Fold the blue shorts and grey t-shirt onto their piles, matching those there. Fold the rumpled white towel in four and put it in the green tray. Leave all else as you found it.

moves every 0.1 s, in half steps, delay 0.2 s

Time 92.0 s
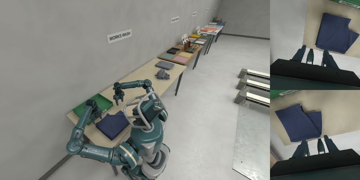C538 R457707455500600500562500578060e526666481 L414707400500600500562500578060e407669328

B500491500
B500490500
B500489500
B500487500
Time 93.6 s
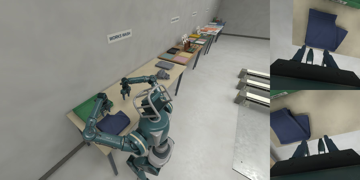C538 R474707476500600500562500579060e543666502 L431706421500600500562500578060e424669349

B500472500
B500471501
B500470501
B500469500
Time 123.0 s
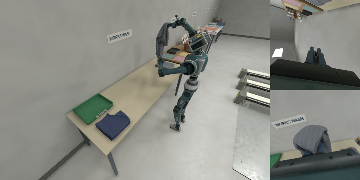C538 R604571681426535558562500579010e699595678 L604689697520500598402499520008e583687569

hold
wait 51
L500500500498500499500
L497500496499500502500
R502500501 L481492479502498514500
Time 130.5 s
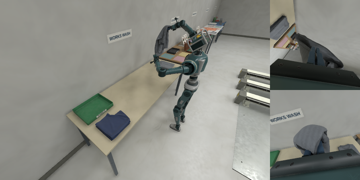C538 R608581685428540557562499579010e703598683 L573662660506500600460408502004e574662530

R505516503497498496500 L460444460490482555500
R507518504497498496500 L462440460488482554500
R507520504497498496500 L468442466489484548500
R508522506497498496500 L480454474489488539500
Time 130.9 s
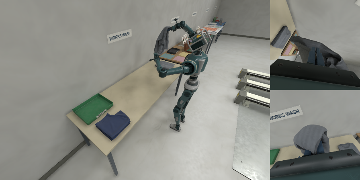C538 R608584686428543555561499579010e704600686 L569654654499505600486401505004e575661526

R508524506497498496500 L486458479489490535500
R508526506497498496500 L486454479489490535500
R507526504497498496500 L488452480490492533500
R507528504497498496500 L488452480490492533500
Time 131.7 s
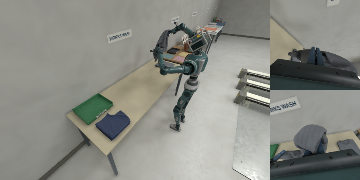C538 R612595688430550551558500581010e708605691 L562634644479514597537410522004e576650520

R507530504497498496500 L489446486490490533500
R507534504497498496500 L491444487490490533500
R505534503497498496500 L493440487490492533500
R505532503497496496500 L492440489489492535500
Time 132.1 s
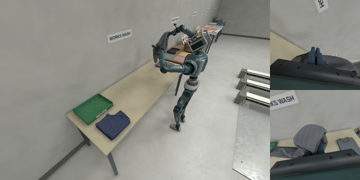C538 R613603689431553549557499582010e710608695 L560621641467515593558426533004e577643521

R504534502497496496500 L494440490489492535500
R504536502497498496500 L496440494490492533500
R504536502497498496500 L496436496490490533500
R501536498496496496500 L497436496486488531500e509456518
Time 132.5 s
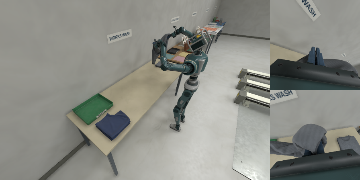C538 R614610689431555546555500583010e711611697 L558610639459513590571443541004e578638523

R499536497496496494500 L497434496483488529500
R498538495496494494500e504508504 L499430497482486527500
R496540491498494495500 L499430497480484526500
R494542490497494496500 L500426500478484525500
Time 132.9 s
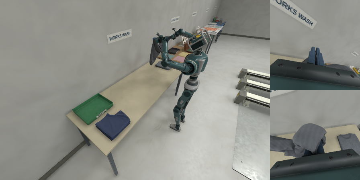C538 R614617689432559543553500585010e712613699 L558596638449512585578465552004e579629527

R490546488496494496500 L502422501478484525500
R490548488496492494500 L502418501478484525500
R490544488498492495500 L504424502479486523500
R494526490 L502452501487490516500
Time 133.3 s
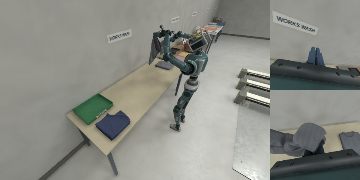C538 R612628687432563538549500587010e711617701 L558578638435514575575491566004e585614537

L500482500
R499500497
hold
hold
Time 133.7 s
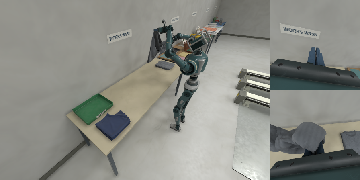C538 R611631686432564536547500588010e711618702 L558571638431514571572500569004e588610541

hold
hold
hold
hold
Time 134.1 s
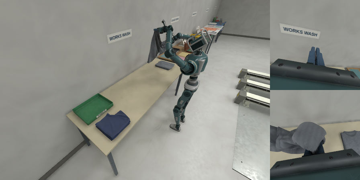C538 R611631686432564536547500588010e711618702 L558571638431514571572500569004e588610541

hold
hold
hold
hold
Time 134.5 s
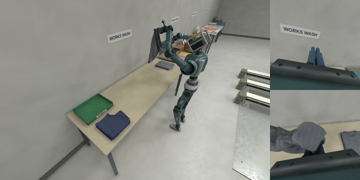C538 R611631686432564536547500588010e711618702 L558571638431514571572500569004e588610541

hold
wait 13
R489526490494500490500
R479552480488500478500
R472566475486500475500
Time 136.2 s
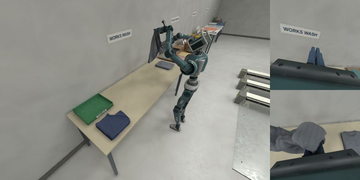C538 R611633685434566535547500588010e709618701 L558571638431514571572500569004e588610541

R475564474488500476500
R477564475488500476500
R477562475488500476500e449504485
R475564474486500475500
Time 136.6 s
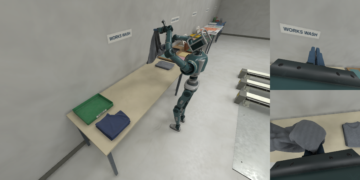C538 R606645680446579529547500588010e701619700 L558572638431514571572500569004e588610541

R475562474488500476500
R475562474488500476500
R477560475487500478500
R478560473485500477500
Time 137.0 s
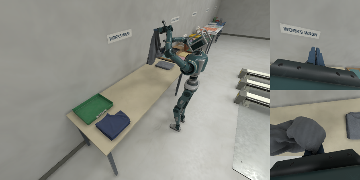C538 R600659675461590521548500588010e689621697 L558571638431514571572500569004e588610541

R479558476488500476500
R486536484494500486500
hold
hold
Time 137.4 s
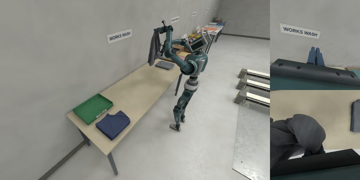C538 R595671670477597512548500588010e678626693 L558572638431514571572500569004e588610541

hold
hold
hold
hold
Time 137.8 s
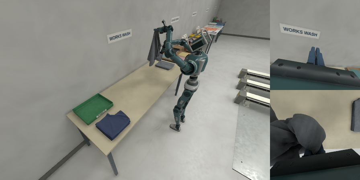C538 R595671669477597512548500588010e676627692 L558571638431514571572500569004e588610541

R500502500500500500540
R500502500500500500540
R500500500500500500540
R500500500500500500540
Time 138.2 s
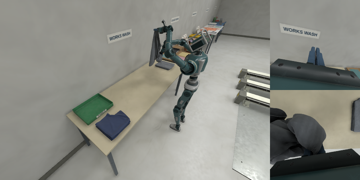C538 R595672669477597512548500588018e676627692 L558571638431514571572500569004e588610541

R500500500500500500540
R500500500500500500539
hold
hold
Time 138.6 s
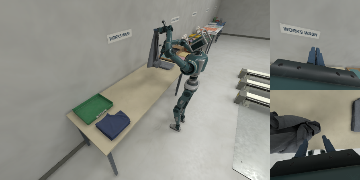C538 R595672669477597512548500588054e676627692 L558571638431514571572500569004e588610541

hold
hold
hold
hold
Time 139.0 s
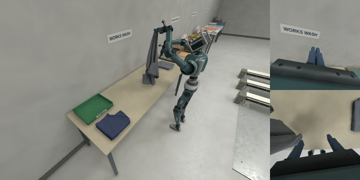C538 R595672669477597512548500588079e676627692 L558571638431514571572500569004e588610541

hold
hold
hold
hold
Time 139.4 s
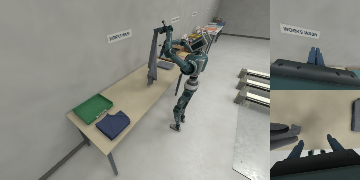C538 R595672669477597512548500588079e676627692 L558571638431514571572500569004e588610541

Re496514504
Re488538510
Re485554512
Re482558509 L500500500
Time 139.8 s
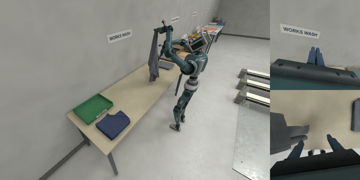C538 R595671669477597512548500588079e676628692 L558571638431514571572500569004e588610541

Re482556504
Re479560501
R499500497e478556495
Re476556490
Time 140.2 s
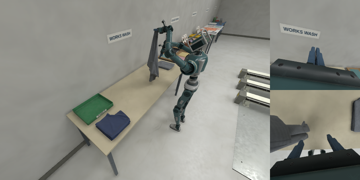C538 R595671669477597512548500588079e672639694 L558572638431514571572500569004e588610541

R514496507497498501500 L500496500
R542488523489498508500 L500484500
R564480537487498513500 L504476502501502503500
R572480539484498514500 L505474503503502504500
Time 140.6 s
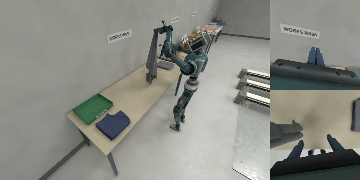C538 R599670671475596509547504588079e673651697 L557570638431514571572500569004e589610541

R570482535482498513500 L501474498
R566486533482496513500 L497474496504500502500
R564488533482496513500 L500474500
R562488532482498513500 L502474501503500504500
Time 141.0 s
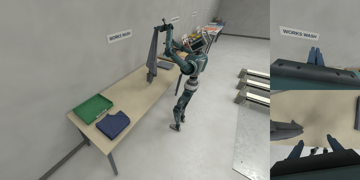C538 R614667679465593497544520588079e691656707 L558565638432511572573500569004e590608543

R562490529482498513500 L502474501503500504500
R558494527484496514500 L500472500
R555494524483496516500e589516509 L500472500504500502500
R552496522480496517500 L503472499503500504500
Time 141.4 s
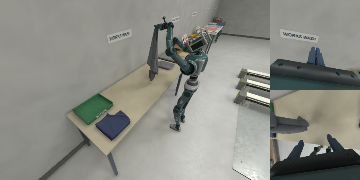C538 R625665685456589486540533585079e704660711 L558560638432509572573500569004e591607544

R551498519478496518500 L501472498503500504500
R549500518475496519500 L501472498
R547502517471496521500 L503472499502500501500
R546504516471496521500 L503472499504500502500
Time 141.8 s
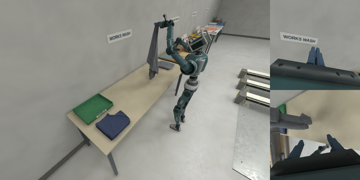C538 R637664690444578470531553579079e729665711 L558554638431507573573500569004e593604546

R546506515473496522500 L503472499
R545508514473496522500 L504470497503500504500
R538508513477496520500 L504474497
R525506508485498512500 L501484498
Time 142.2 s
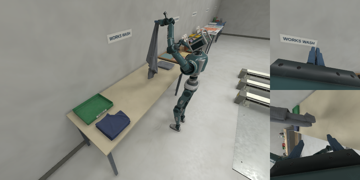C538 R646665693435562456520570569079e745666708 L558548638432505573573500569004e595602548

R513504505491498509500 L500490500
R510504503493500505500 L498492499
R510504503493500505500 L501492498502500501500
R509504500493498505500e510506494 L504492497e502500501
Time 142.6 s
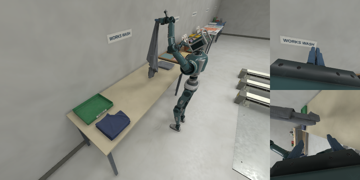C538 R651666694431550448511578561079e758660702 L559545638431504573573500569004e597600550

R508504502493498505500e507520495 L501492498e507494499
R512506504493500505500e510520494 L500492500e508494502
R518506505490498511500e507546490 L503486499
R529512506483496516500 L504480497501500503500
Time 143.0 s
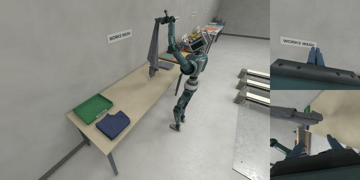C538 R653667695429545446508581557079e760661701 L559543637431503573573500569004e597600550

R535518511477496520500 L505474498503500504500
R538520510474496520500e493622461 L505470498
R529518506478496518500e485604463 L504474497
R513510500488498510500e488558478 L501486498502500501500
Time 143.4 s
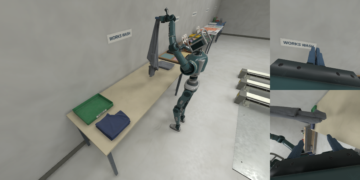C538 R659670696426529439497589546079e761677697 L560539637431501573573500569004e600599552

hold
L498500499
R500500500
hold
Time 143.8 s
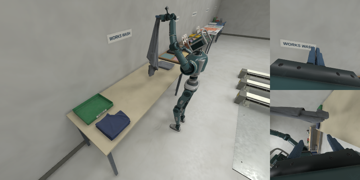C538 R662671697425519437491592539079e759691692 L560537637431500573573500569004e601597553

hold
hold
hold
hold
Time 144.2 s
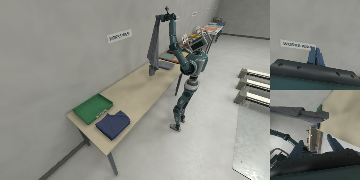C538 R662671697425520436491592539079e759691692 L560536637432500573573500568004e601597553

hold
hold
hold
hold
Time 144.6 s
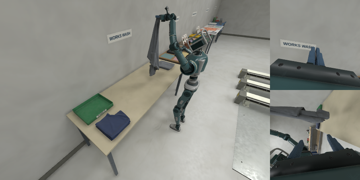C538 R662671697425520436491591539079e759691692 L560537637432500573573500568004e601597553

hold
hold
hold
hold
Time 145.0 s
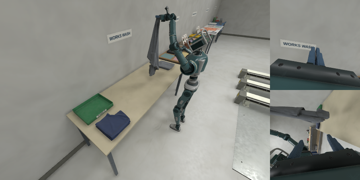C538 R662671697425520436491591539079e759691692 L560537637432500573573500568004e601597553

hold
hold
hold
hold
